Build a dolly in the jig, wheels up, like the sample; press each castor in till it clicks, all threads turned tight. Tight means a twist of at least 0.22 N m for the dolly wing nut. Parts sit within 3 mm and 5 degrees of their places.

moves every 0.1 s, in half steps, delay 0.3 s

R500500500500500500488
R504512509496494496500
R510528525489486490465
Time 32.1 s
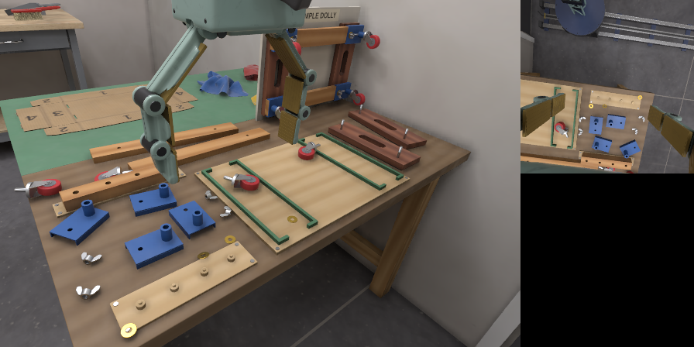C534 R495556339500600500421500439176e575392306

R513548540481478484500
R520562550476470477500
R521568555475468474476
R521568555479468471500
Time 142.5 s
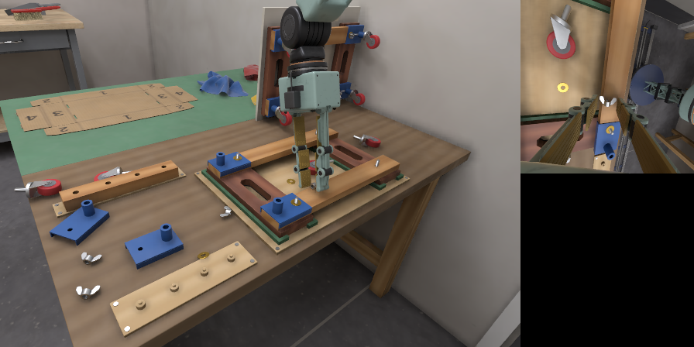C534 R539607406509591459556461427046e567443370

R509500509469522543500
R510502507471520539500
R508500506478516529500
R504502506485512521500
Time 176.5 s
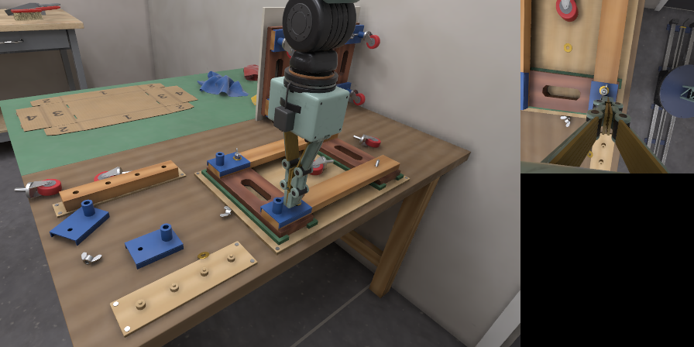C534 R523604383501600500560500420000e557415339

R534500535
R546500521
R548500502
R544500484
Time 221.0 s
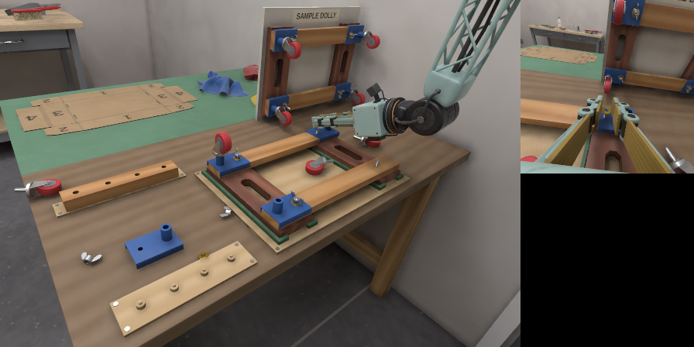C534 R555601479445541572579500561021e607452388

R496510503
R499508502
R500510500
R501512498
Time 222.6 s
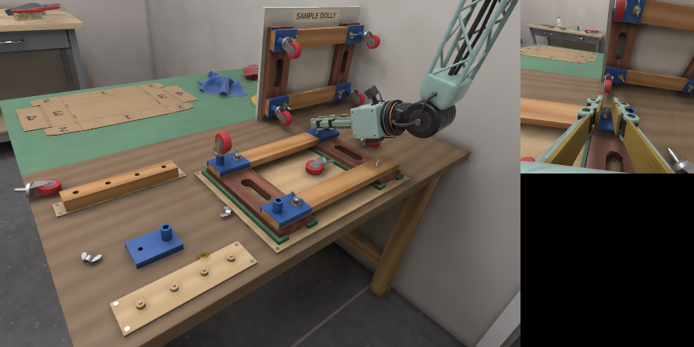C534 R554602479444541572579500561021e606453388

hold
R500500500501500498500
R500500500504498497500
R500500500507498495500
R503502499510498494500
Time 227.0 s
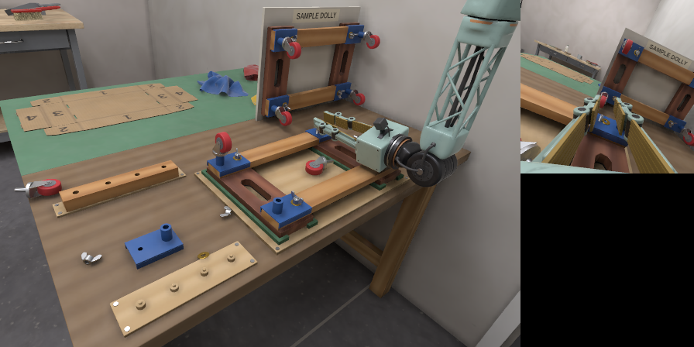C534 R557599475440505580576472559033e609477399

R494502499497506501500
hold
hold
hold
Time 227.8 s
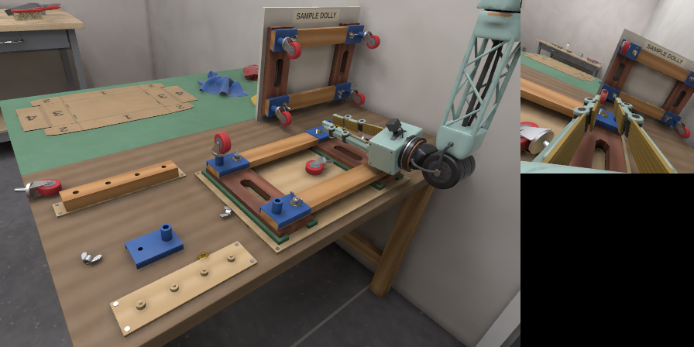C534 R562599469439509579574473561033e614473398

R496496498502446465500
R501498498500446464500
R501498498501448462500
R500498500501450462500
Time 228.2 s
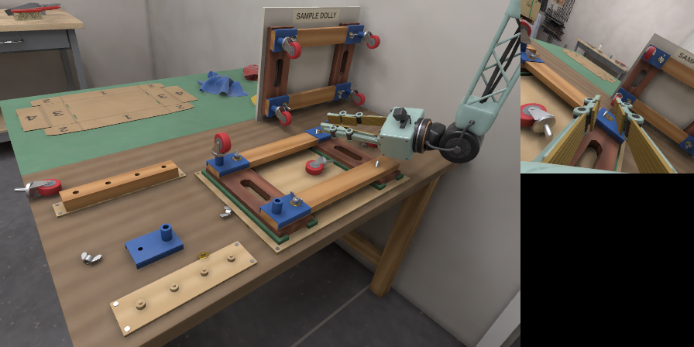C534 R561598469420521557546459579033e627466396

R497496501503452463500
R497498501504454462500
R498498499505456462500
R496498500506456461500
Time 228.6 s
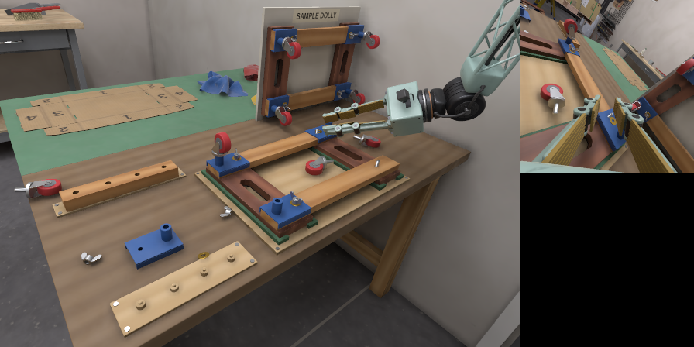C534 R560598468413542525502451587033e633458393

R496500500509456460500
R494498499510454458500
R492498498514450455500
R491500500516446454500
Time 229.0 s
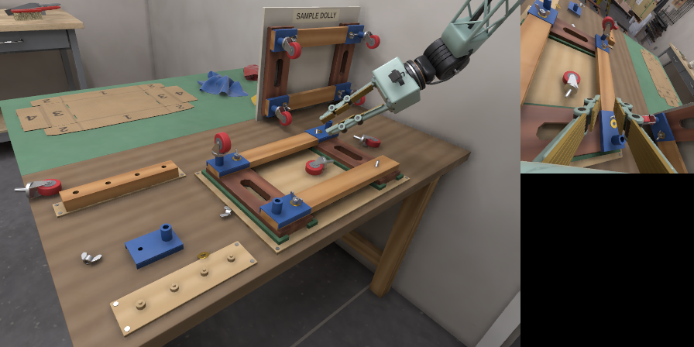C534 R560598469426567497454453575033e625454391

R492500498519444454500
R492500498522442455500
R489500499525442459500
R489502499528442462500
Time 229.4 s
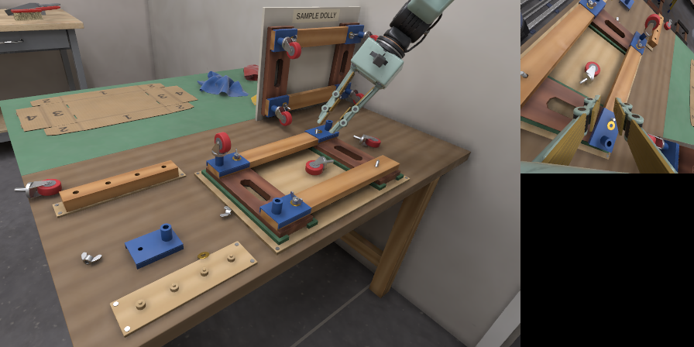C534 R559597469456588482417467544033e610453389

R489502499528440467500
R489500499527438473500
R487502500522436482500
R486504497518434487500
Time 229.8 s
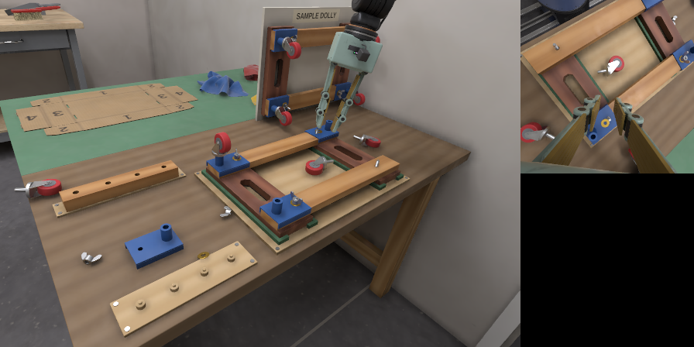C534 R557597470487598489401487498033e594449384

R487504498513432493500
R487506500504432496500
R490506502498434495500
R488508501493436492500
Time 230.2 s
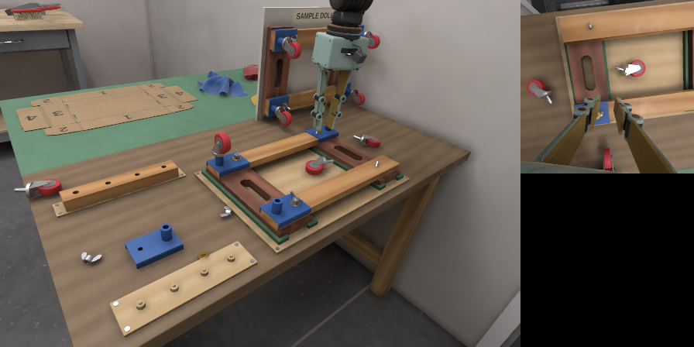C534 R555597470499600499411498455033e587445380

R488506501490436484500
R488506501488438479500
R488508501489440472500
R490506502493440470500
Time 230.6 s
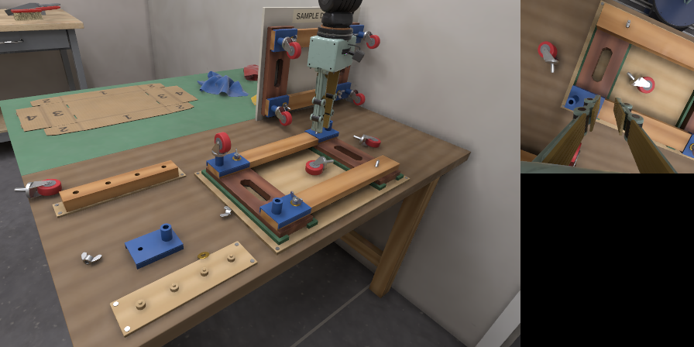C534 R552598471505600497444500417033e583448380

R490508502496442464500
R490506502500444460500
R490508502505446455500
R492504503510448454500
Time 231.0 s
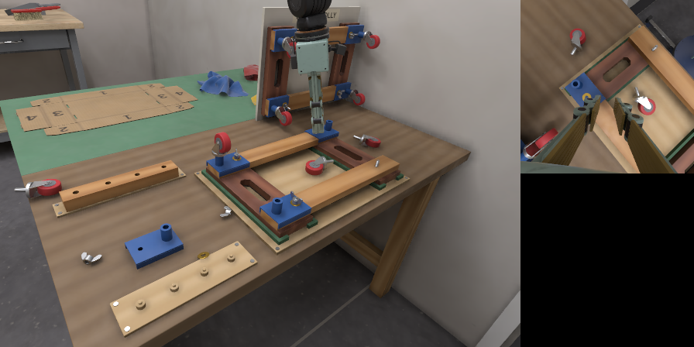C534 R550599471529596498493500400033e568459380

R492506503516450454500
R492506503519450454500
R490504502522452455500
R490506502525456459500
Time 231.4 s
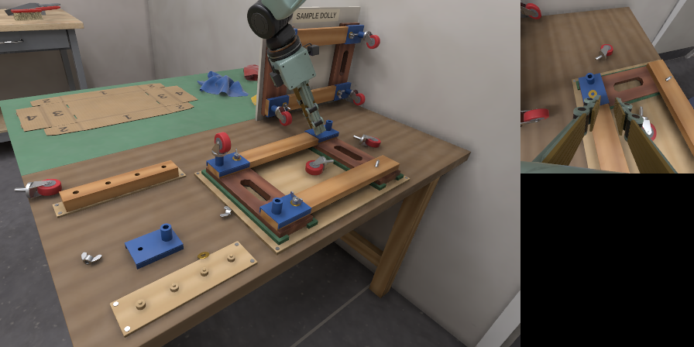C534 R548601472554582519533500406033e553463373

R491504500528460463500
R493504501528462467500
R493504501526468475500
R494504499520478483500
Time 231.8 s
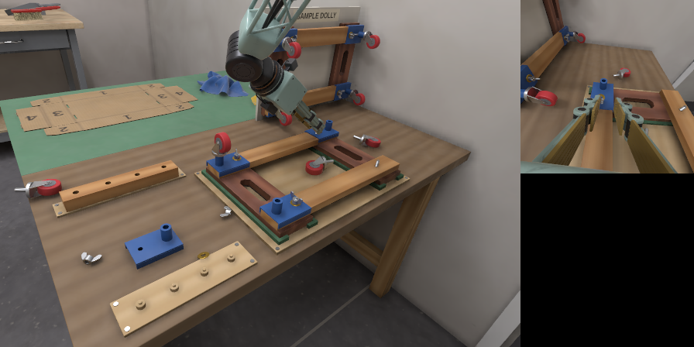C534 R547601473563558551563500422033e540465366

R496504498510490489500
hold
R502500501500500500500
hold
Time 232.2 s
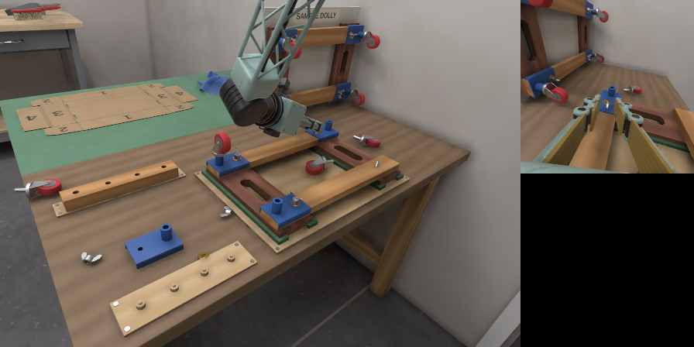C534 R545602473560542569575501434033e536468364

hold
R512508513
R525516526
R532522534
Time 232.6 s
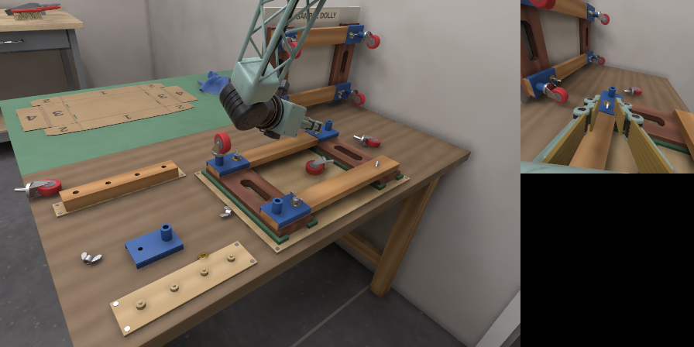C534 R545602473560541569576500435033e536469364

R529518532
R523514525
R518512518
R507506508
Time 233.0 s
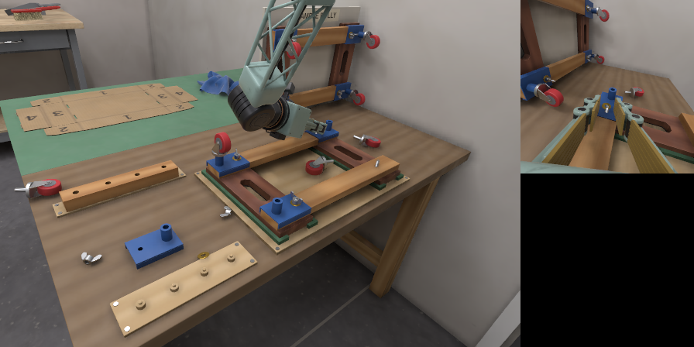C534 R551606480560541569575500434033e539473369

R503506504500498500484
hold
hold
hold
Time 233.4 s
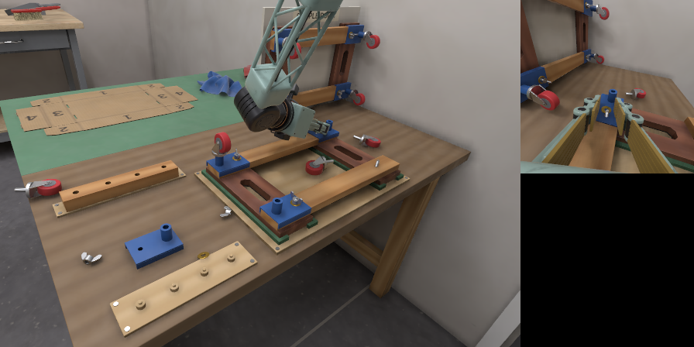C534 R553607482560541569575500434033e541474370

hold
hold
R496488498
R494474495
R489468486
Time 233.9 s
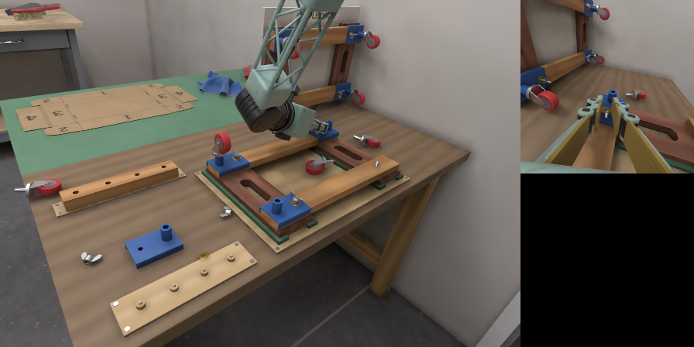C534 R554607482560541569576500435021e541474370

R485478481500502500500
R488488487
hold
hold
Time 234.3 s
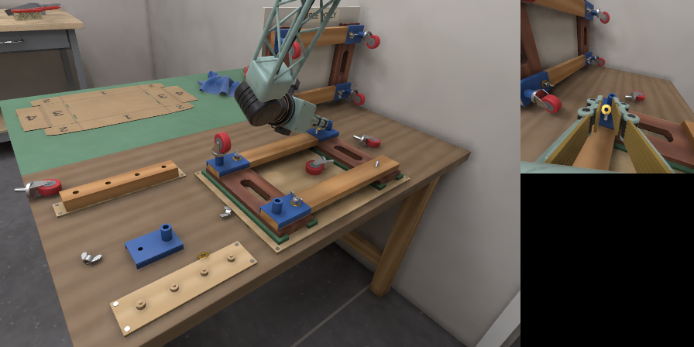C534 R552602480559541569576501435022e541470369

hold
hold
R502498492496498504509
R505498482489496508517
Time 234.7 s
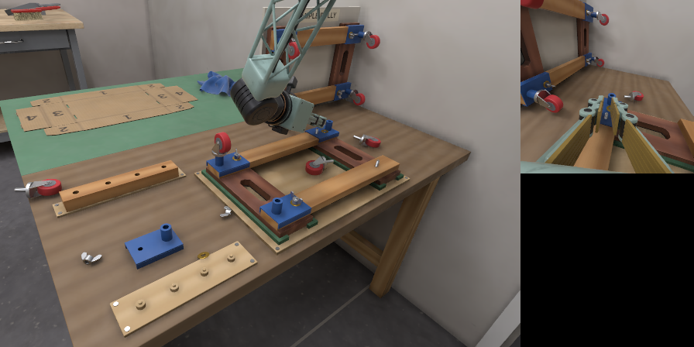C534 R551601479560541569575500434017e540469367

R506496479488496510500
R505498482488496510500
R501498489490498506500
hold
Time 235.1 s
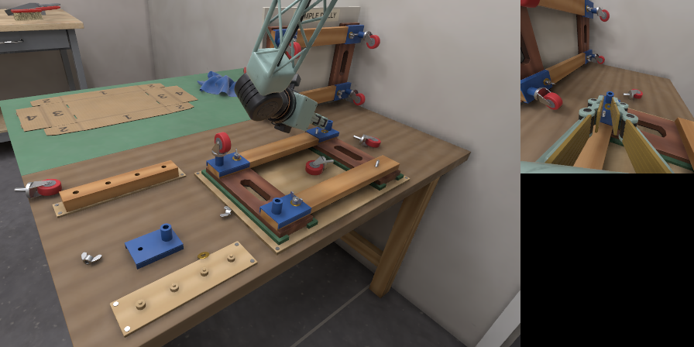C534 R552601477557545568577500436024e541465367

hold
hold
R500500500
hold
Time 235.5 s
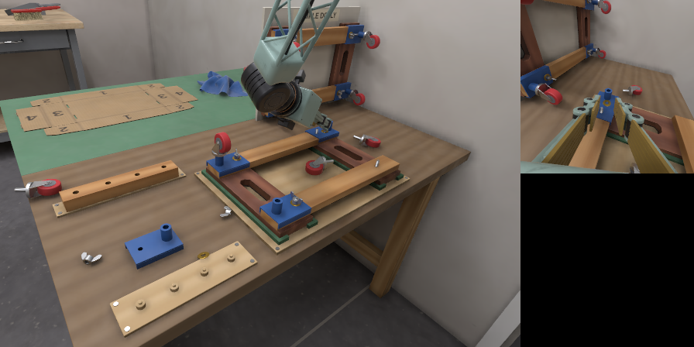C534 R552600475554551567578500437034e544459365

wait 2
R510510512
R521518524
R529526532
R527522531
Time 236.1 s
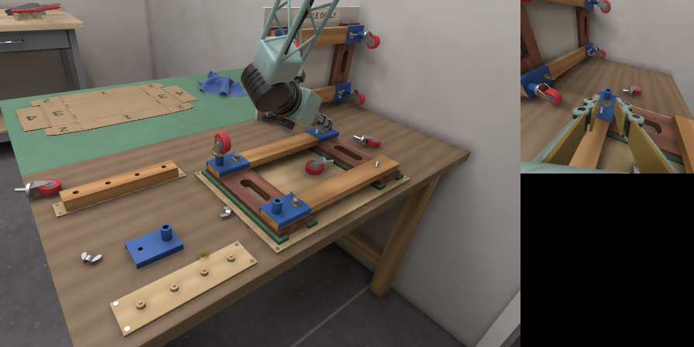C534 R552601476554551567578500437034e544459366

R521518526502498501500
R513514518
R507506508
hold
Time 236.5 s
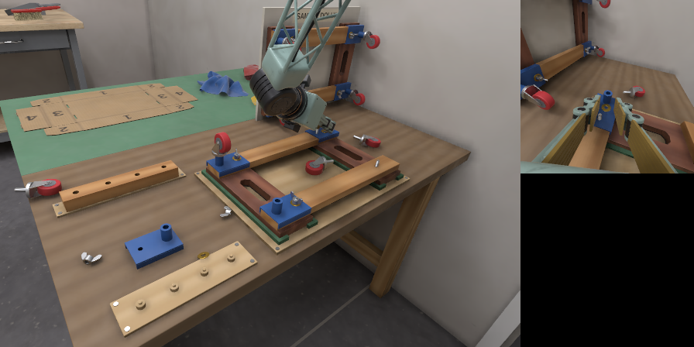C534 R558606482555551566577500437034e548465371

R504504502500500500483
hold
hold
hold
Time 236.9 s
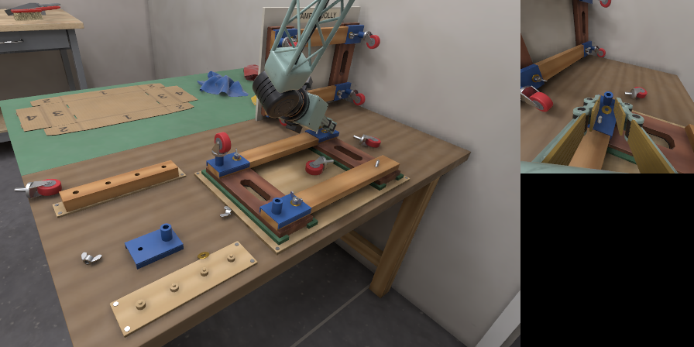C534 R559606483554551567578500437033e548465372

hold
hold
R500486500
R499470497
R486468488
